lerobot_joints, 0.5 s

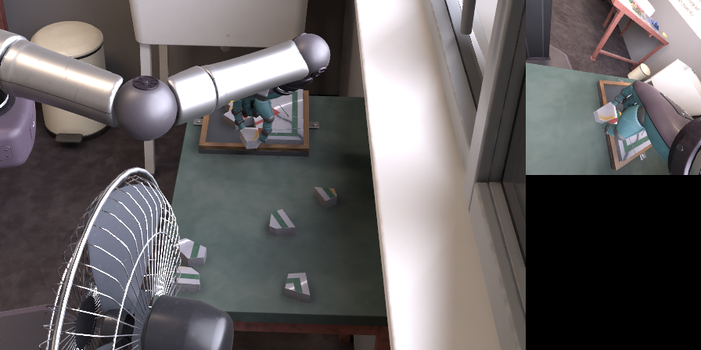R joints 38 94 87 64 -55 94 -102, 569 23 71, -1 1 -100, -62 79 1, 23, tips 15 21 124, 15 72 125, 7 45 63, -10 42 56, -22 42 51. Torso joints 693. Base. Camera 235 -1382 1052, 20 77 -60, 97 -24 1
{"j1.pos": 37.6, "j2.pos": 93.8, "j3.pos": 86.8, "j4.pos": 63.6, "j5.pos": -55.0, "j6.pos": 93.5, "j7.pos": -102.4, "grip.pos": 24, "thumb_x.pos": 15.3, "thumb_y.pos": 20.9, "thumb_z.pos": 124.3, "index_x.pos": 14.9, "index_y.pos": 72.5, "index_z.pos": 125.1, "middle_x.pos": 6.5, "middle_y.pos": 44.6, "middle_z.pos": 62.8, "ring_x.pos": -10.3, "ring_y.pos": 42.1, "ring_z.pos": 56.4, "little_x.pos": -21.7, "little_y.pos": 41.6, "little_z.pos": 51.4, "t1.pos": 693.4, "forward.pos": 0.0, "left.pos": 0.0, "turn_left.pos": 0.0}

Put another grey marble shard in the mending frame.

{"j1.pos": 21.1, "j2.pos": 90.6, "j3.pos": 80.0, "j4.pos": 57.5, "j5.pos": -55.6, "j6.pos": 104.8, "j7.pos": -126.9, "grip.pos": 8, "thumb_x.pos": 16.1, "thumb_y.pos": 38.1, "thumb_z.pos": 120.1, "index_x.pos": 17.2, "index_y.pos": 56.2, "index_z.pos": 121.4, "middle_x.pos": 6.5, "middle_y.pos": 44.6, "middle_z.pos": 62.7, "ring_x.pos": -10.5, "ring_y.pos": 42.4, "ring_z.pos": 56.2, "little_x.pos": -21.3, "little_y.pos": 41.6, "little_z.pos": 51.3, "t1.pos": 692.4, "forward.pos": -0.1, "left.pos": 0.0, "turn_left.pos": 0.0}
